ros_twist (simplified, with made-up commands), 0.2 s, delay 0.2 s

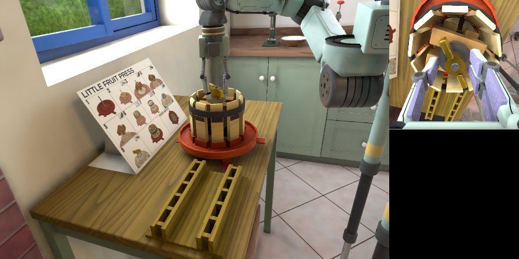R 575 -45 989, 0 0 -100, -95 -30 0, 48. Base. Camera 329 721 1259, 35 -82 -46, -93 -36 -7

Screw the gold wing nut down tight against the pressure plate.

twist: {linear: {x: 0.014, y: -0.053, z: 0.130}, angular: {x: 0.00, y: 0.00, z: 0.00}}
gripper: {position: 0.048}
cmd_vel: {linear: {x: 0.000, y: 0.000}, angular: {z: 0.00}}
